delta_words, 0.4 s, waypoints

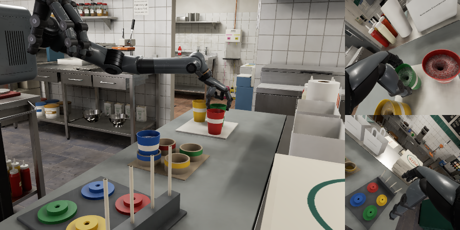R -213 25 545, 0 100 0, 94 0 -35, 96, tips 17 -13 122, 29 106 123, 6 107 125, -18 107 121. L 203 295 1223, -1 100 -1, -100 -1 -4, 64, tips 16 -7 123, 27 -87 125, 6 -87 125, -13 -40 61. Camera 392, 0 26 96, 100 -1 0

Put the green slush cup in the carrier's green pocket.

R right 0 L up 50 near 3 cw 3 close 15t502487500i499508500m500507500r500499496
